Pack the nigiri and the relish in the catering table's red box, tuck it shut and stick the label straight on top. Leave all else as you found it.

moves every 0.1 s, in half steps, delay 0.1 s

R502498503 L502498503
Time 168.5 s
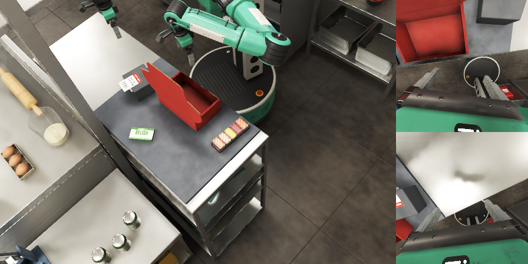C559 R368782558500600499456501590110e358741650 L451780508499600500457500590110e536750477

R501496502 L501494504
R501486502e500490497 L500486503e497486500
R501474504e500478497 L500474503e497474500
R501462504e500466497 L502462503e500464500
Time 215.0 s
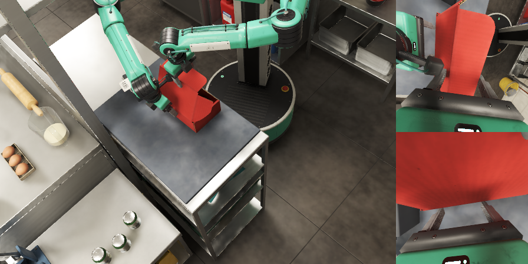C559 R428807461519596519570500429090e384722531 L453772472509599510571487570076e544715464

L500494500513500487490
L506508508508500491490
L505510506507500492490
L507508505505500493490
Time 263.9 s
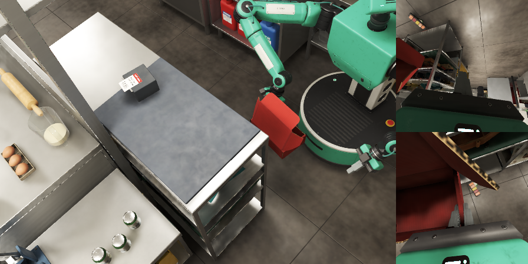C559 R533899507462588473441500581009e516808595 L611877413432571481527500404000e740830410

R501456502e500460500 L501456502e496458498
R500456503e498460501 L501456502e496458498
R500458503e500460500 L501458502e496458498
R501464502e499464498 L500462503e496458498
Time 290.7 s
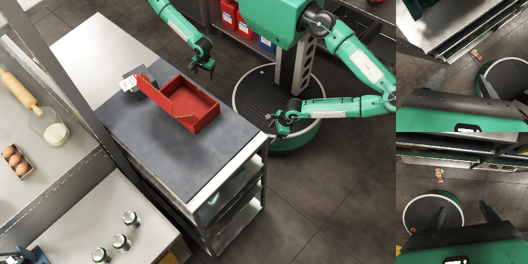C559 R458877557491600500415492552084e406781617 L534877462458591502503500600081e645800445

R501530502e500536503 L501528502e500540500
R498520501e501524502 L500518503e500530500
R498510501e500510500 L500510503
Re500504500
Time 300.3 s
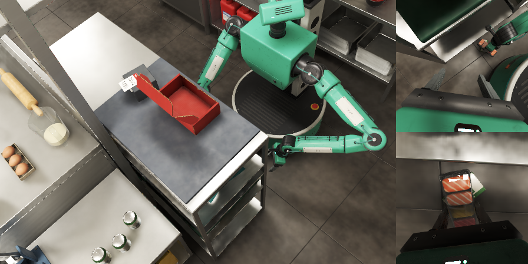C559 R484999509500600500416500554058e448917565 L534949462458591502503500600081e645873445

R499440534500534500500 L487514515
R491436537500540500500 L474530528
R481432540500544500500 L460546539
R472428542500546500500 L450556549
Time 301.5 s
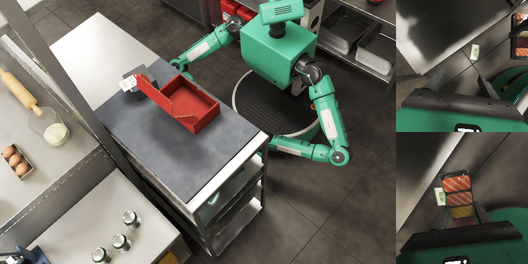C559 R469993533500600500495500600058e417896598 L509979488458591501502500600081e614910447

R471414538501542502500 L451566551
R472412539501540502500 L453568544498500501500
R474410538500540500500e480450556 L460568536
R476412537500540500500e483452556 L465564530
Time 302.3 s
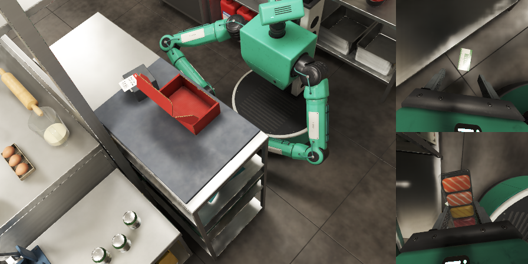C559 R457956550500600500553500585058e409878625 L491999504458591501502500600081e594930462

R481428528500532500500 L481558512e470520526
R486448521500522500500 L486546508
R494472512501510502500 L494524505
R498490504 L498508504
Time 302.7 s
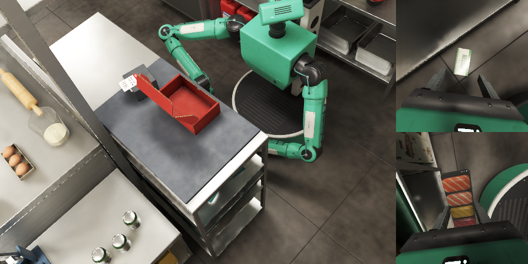C559 R453942556500600500571500571058e409870635 L487999506458591501502500600081e588935468

R500498500500500500500
L500498500
hold
hold
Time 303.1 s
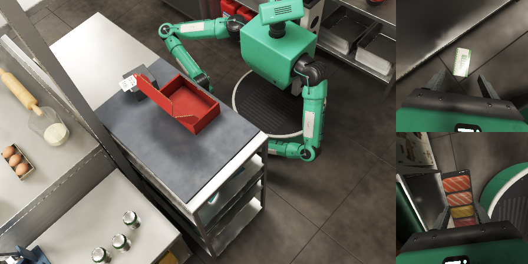C559 R453941556500600500572500570058e409870636 L487999507458591501502500600081e588936469

hold
L500498497
hold
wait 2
L492520499
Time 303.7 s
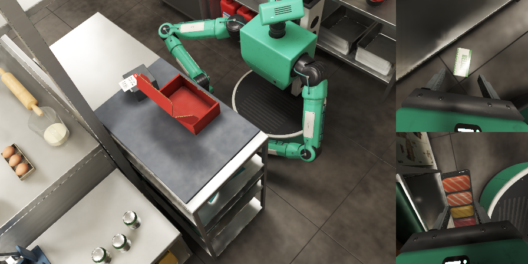C559 R453941556500600500572500570058e409870636 L487999506458591501502500600081e588936469

L484540500
L477556500
L476558498
L476556501
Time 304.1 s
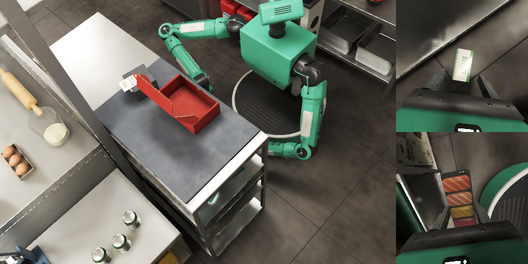C559 R453941556500600500572500570058e409870636 L483999506458591501502500600081e584938472

L477548500
L483534501
L489522499
L494512499
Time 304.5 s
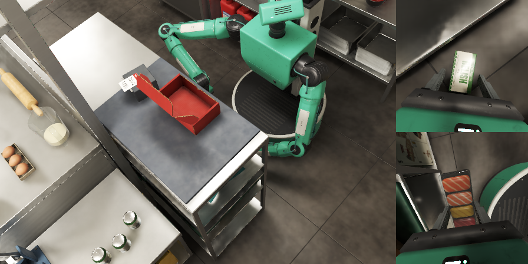C559 R453941556500600500572500570058e409870636 L479999506458591501502500600081e577941479

hold
hold
hold
L500498500500500500469
hold
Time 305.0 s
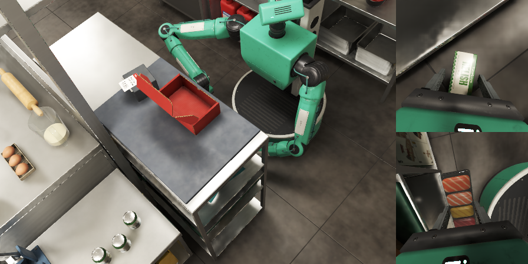C559 R453941556500600500572500570058e409870636 L478999506458591501502500600081e575941480

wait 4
L500498500500500500496
hold
hold
hold
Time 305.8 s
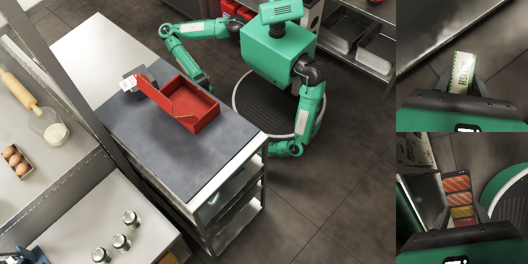C559 R453941556500600500572500570058e409870636 L478999506458591501502500600054e575941480

hold
L501484502e503494490
L505468503e508490481
L508454501
L516450498500504500500
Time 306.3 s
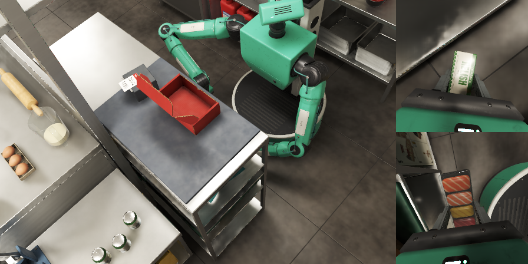C559 R453941556500600500572500570058e409870636 L479999507458591501502500600054e576940478

L527438492500508500500
L537430489500510500500
L539424485500512500500
L539422482500514500500e539454439
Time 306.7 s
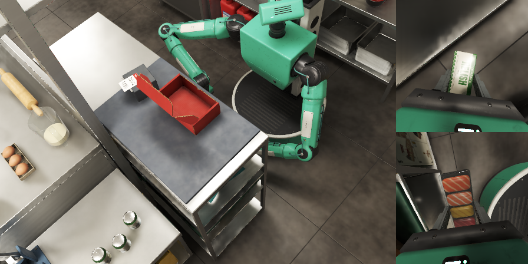C559 R453941556500600500572500570058e409870636 L485999505458591503508500600054e584936469

L541420478502516499500
L540418474503518500500
L541414471501520502500
L543410467500522500500
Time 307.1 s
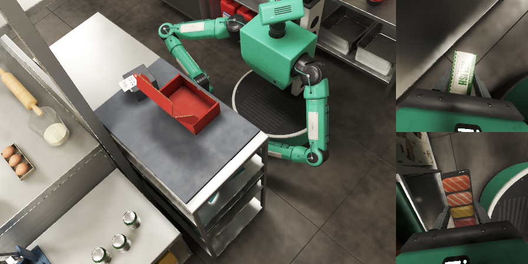C559 R453941556500600500572500570058e409870636 L494999500458591508520500598054e593925457

L543410464502522499500
L542410462502522499500e538418445
L543410464502522499500e539418452
L543408464502522499500e542418460
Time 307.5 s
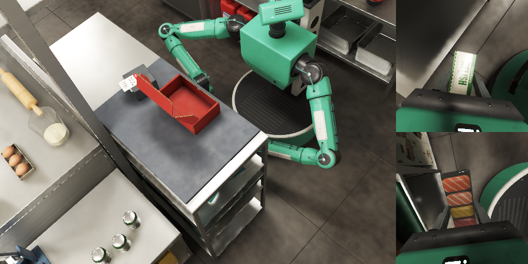C559 R453941556500600500572500570058e409870636 L502991493460591514533500594054e602910445

L543410464500522500500e547420466
L542410462500522500500
L543410464502524499500
L541408465503524500500
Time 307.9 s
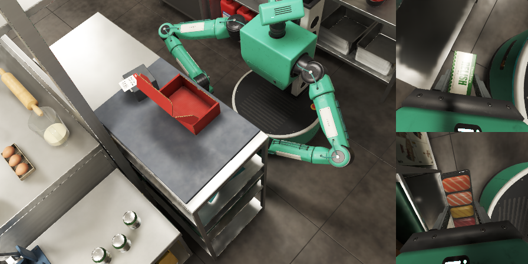C559 R453941556500600500572500570058e409870636 L511972486463591520548501588054e612893438

L543408464503522500500
L542408462502522499500
L542410462500522500500
L540414466500522500500
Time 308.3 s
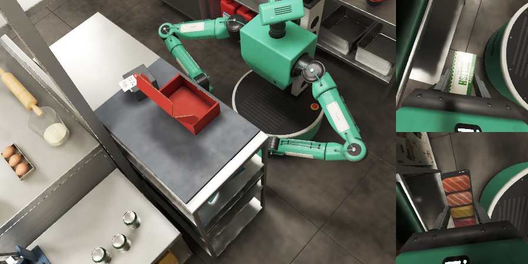C559 R453941556500600500572500570058e409870636 L521951477467591527564500577054e625878436

L532430473500518500500
L522450480502512499500
L513474490
L505490496500502500500
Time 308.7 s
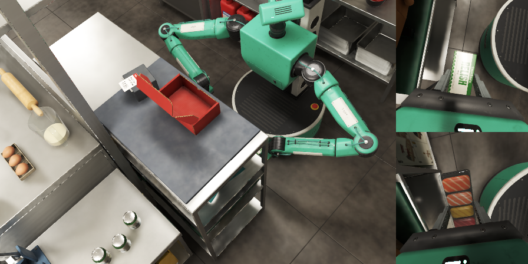C559 R453941556500600500572500570058e409870636 L528938472471591530572500570054e634870438

hold
hold
hold
R500492500e499492496 L500494500e496490498
R500484500e499484496 L500486500e496482498
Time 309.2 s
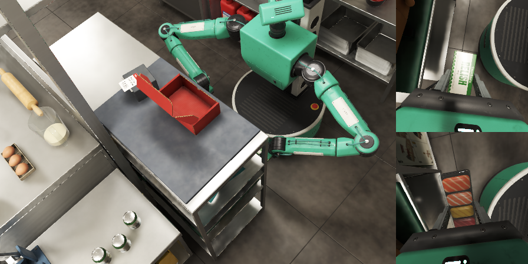C559 R453941556500600500572500570058e409870636 L528937471471591531572500569054e634869438

R501476502e500476497 L500476500e499476498
R501468502e500470497 L501468502e500470500
R500458500e500464500 L501458502e500464500
R500450500e500458500 L498450501e500460500
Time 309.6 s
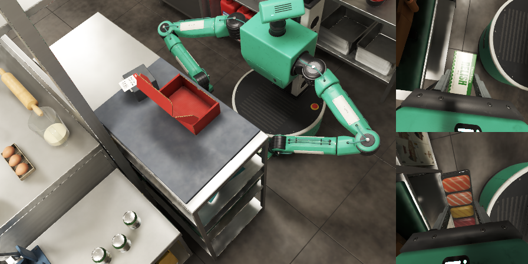C559 R453937556500600500572500570058e409865636 L528934471471591530572500569054e634864438

R501446502e500454500 L498446501e500456500
R501448502e499452498 L501450502e500452500
R501454502e499456498 L501454502e500454500
R501454502e499458498 L501454502e500456500
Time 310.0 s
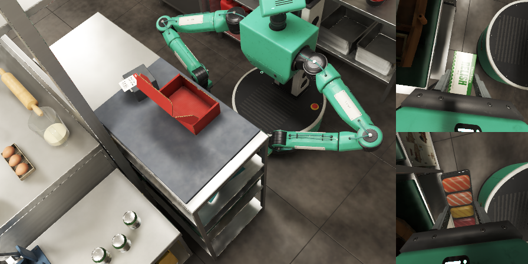C559 R453927556500600500572500570058e409856636 L528924471471591530572500569054e634855438

R501456502e499460498 L501456502e498460501
R500460500e500460497 L500460500e499462498
R500458500e500460497 L500458500e497462500
R500458500e499460498 L501458502e498460501
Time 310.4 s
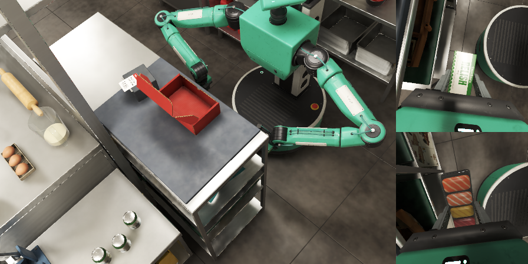C559 R453917556500600500572500570058e408847636 L528914471471591530572500569054e634846438

R501454502e500458500 L501456502e500456500
R501454502e500456500 L501454502e499454498
R501454502e499456498 L500454500e499456498
R501462502e499462498 L501462502e499464498
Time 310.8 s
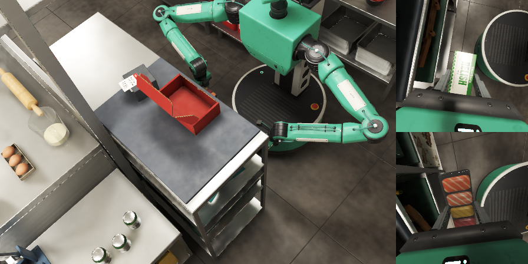C559 R453908556500600500572500570058e409838636 L528905471471591530572500569054e634837438

R501466502e499468498 L501466502e498468501
R500462500e502466499 L498464501e497466500
R500454500e500458500 L498454501e497458500
R501452502e499454498 L501452502e499454498
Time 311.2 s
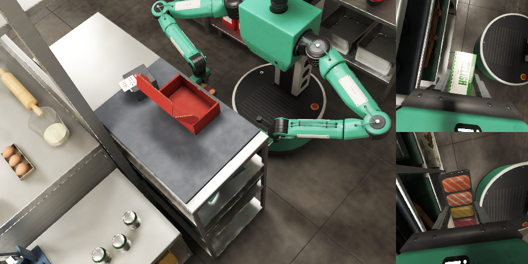C559 R453900556500600500572500570058e409830636 L528897471471591530572500569054e634829438

R501460502e499460498 L501460502e500462500
R501460502e500462500 L501460502e500464500
R500454500e500458500 L500454500e500458500
R501452502e499454498 L500454500e499454498
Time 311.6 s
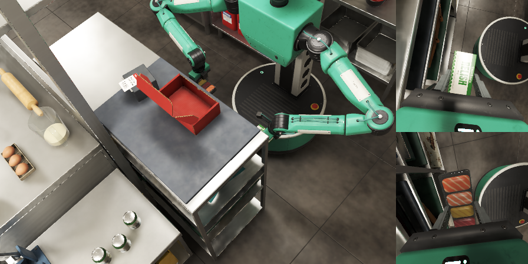C559 R453891556500600500572500570058e409821636 L528888471471591531572500569054e634820438

R500456503e499458498 L501458502e498460501
R501456502e499458498 L501456502e500460500
R500458500e500460497 L501458502e499460498
R501462502e500462497 L501460502e497460500
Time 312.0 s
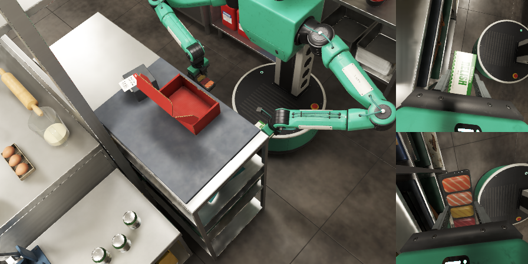C559 R453882556500600500572500570058e408812636 L528879471471591531572500569054e634811438

R501466502e500464497 L501468502e497462500
R501474502e500470497 L501474502e496468498
R500484500e500482497 L498484501e497482500
L498492501
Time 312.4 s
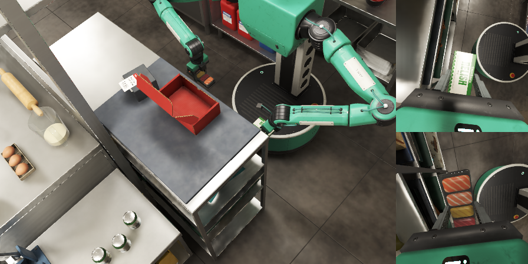C559 R453875556500600500572500570058e409804636 L528872471471591531572500569054e634803438

hold
hold
hold
hold
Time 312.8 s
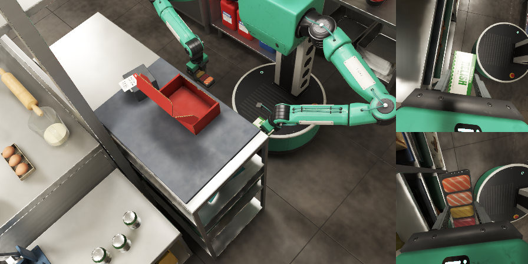C559 R453875556500600500572500570058e409804636 L528872471471591531572500569054e634803438

R501494502 L501496502
R501490502 L501492502
R501482502e499486498 L501482502e499484498
R501474502e499474498 L501472502e499472498
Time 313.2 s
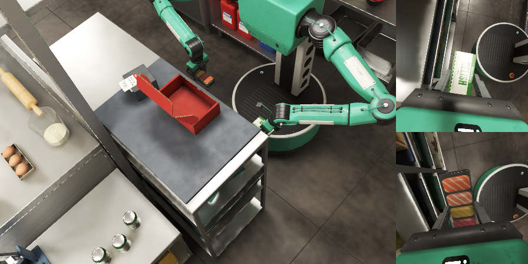C559 R453874556500600500572500570058e409803636 L528871471471591530572500569054e634802438

R500464503e499464498 L500464500e499464498
R501456502e499462498 L501458502e500464500
R501448502e500458500 L501450502e500460500
R501446502e499454498 L501448502e500456500
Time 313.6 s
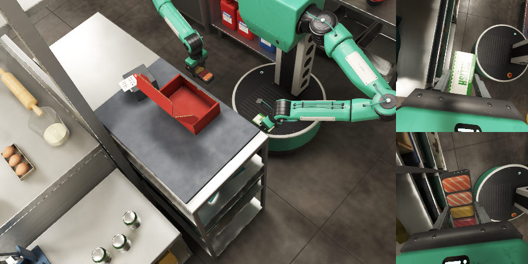C559 R453866556500600500572500570058e409797636 L528863471471591530572500569054e634796438

R501456502e499458498 L501456502e499460498
R501464502e500466497 L501464502e497466500
R500462500e500464497 L501462502e497464500
R501456502e499460498 L501456502e497460500
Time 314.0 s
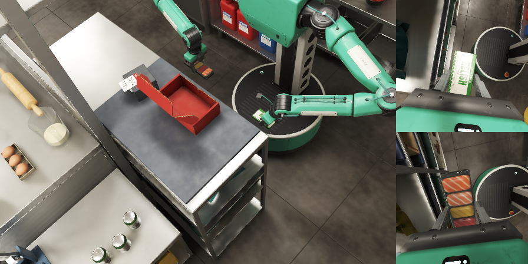C559 R453857556500600500572500570058e408788636 L528854471471591530572500569054e634787438

R501460502e499464498 L501460502e497464500
R501464502e500466500 L500464503e497468500
R500460503e502460499 L500460503e497462500
R501454502e499454498 L501454502e497454500
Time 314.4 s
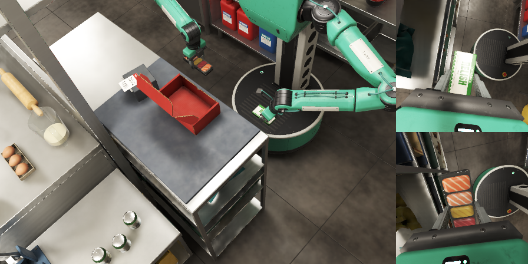C559 R453849556500600500572500570058e408780636 L528846471471591531572500569054e634779438

R501454502e499456498 L501454502e499456498
R501456502e499462498 L501458502e500460500
R501458502e500462500 L501460502e499462498
R501460502e500460497 L500458500e497462500
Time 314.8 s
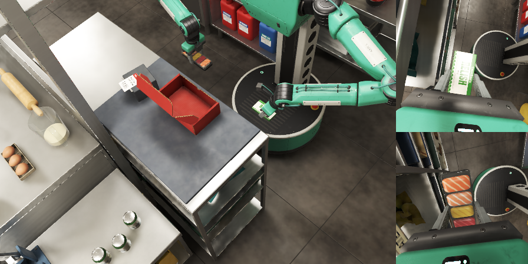C559 R453840556500600500572500570058e408771636 L528837471471591530572500569054e634770438

R501456502e500458497 L501456502e497460500
R501454502e499456498 L501454502e497456500
R501452502e499456498 L501454502e499456498
R500460503e499462498 L501460502e497462500
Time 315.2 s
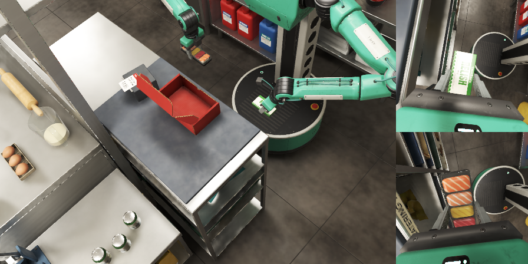C559 R453832556500600500572500570058e409762636 L528829471471591530572500569054e634761438

R501464502e499466498 L501464502e497468500
R501466502e500468497 L500464503e497468500
R501458502e500462497 L500460503e497462500
R501456502e499458498 L501458502e497458500
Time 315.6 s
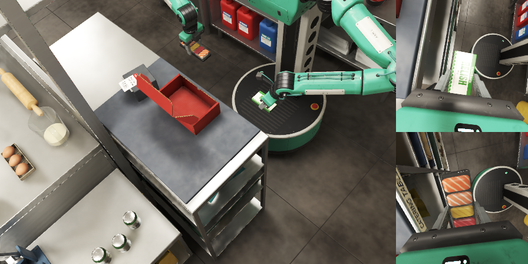C559 R453824556500600500572500570058e408755636 L528820471471591530572500569054e634754438

R501456502e499458498 L501458502e499460498
R501460502e499462498 L501460502e499464498
R501464502e499466498 L501464502e497466500
R501464502e502466499 L501464502e497466500
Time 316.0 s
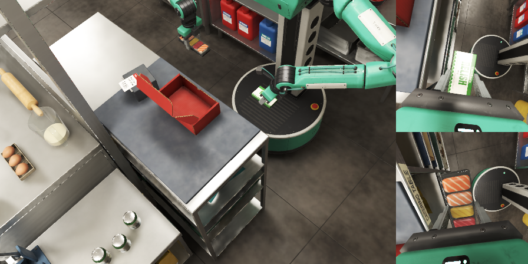C559 R453815556500600500572500570058e408746636 L528812471471591530572500569054e634745438

R501464502e500462497 L501464502e497462500
R500472503e500466497 L501472502e496466498
R500482503e500480497 L501482502e496478498
hold
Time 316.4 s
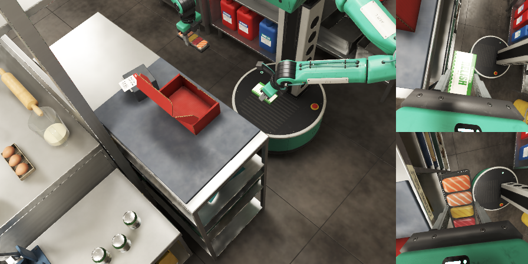C559 R453809556500600500572500570058e409739636 L528806471471591531572500569054e634737438

hold
R501496502
hold
hold
R502480486
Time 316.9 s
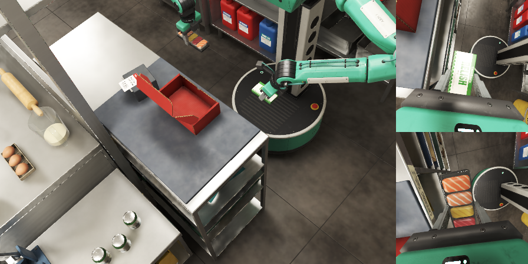C559 R453809556500600500572500570058e409738636 L528806471471591530572500569054e634736438

R500466464
R501458436
R502458415
R504460401
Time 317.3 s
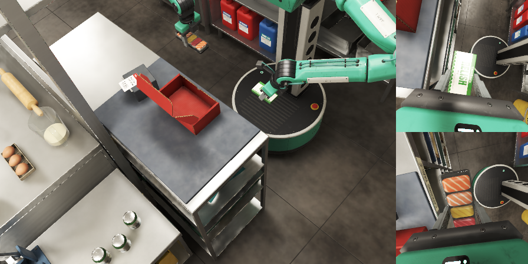C559 R453802546500600500572500570058e407736629 L528806471471591530572500569054e634736438

R505464399
R504466401e507486398
R502466402e510482403
R501466400
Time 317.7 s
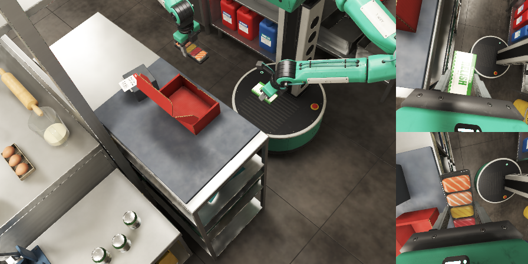C559 R453795525500600501572499570058e407734608 L528806471471591530572500569054e634736438

R498470400
R494476398
R491484398
R488492397498502501500
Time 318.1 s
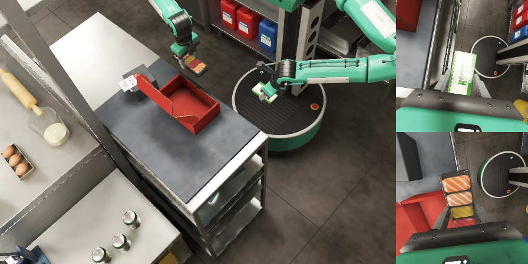C559 R452790502500600501572499570058e411732588 L528806471471591530572500569054e634736438

R488498397
R488506400
R489512405
R489514425
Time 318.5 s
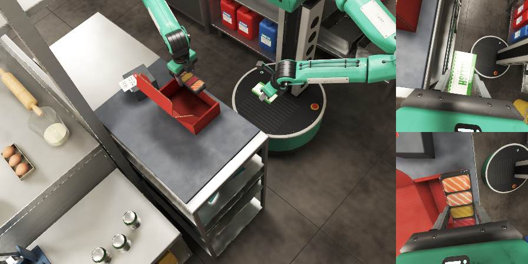C559 R450791480500600501572499569058e419732570 L528806471471591530572500569054e634736438

R493514449
R496510478
L499496506
R498498504
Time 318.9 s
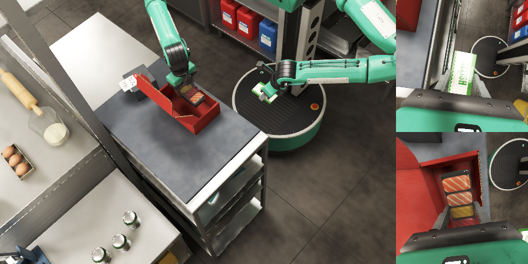C559 R449793470500600500572500569058e425733561 L528806471471591531572500569054e634736438

hold
hold
hold
R501496504
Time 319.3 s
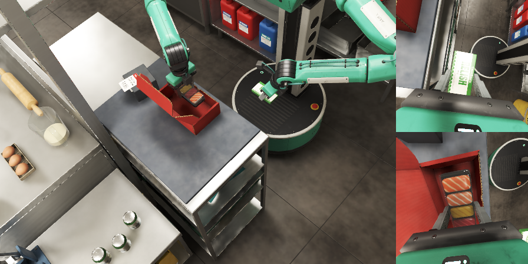C559 R449793470500600500572500569058e425733561 L528806471471591531572500569054e634736438

hold
hold
R501498504
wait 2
R498520504
R497546502
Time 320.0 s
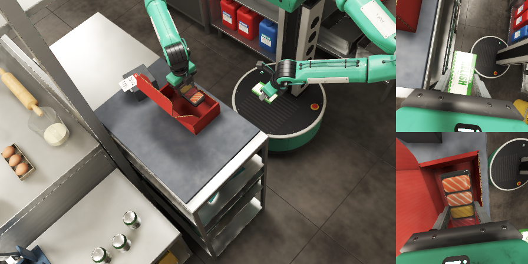C559 R449794471500600500572500569058e425733561 L528806471471591531572500569054e634736438

R500570503
R500578503
R500574503
R502558503
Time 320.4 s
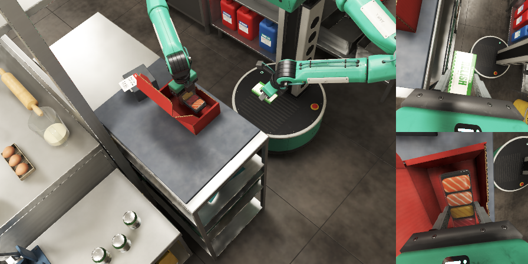C559 R449807471500600500572500569058e426740561 L528806471471591531572500569054e634736438

R502540503
R501526504
hold
R500502503500498500516
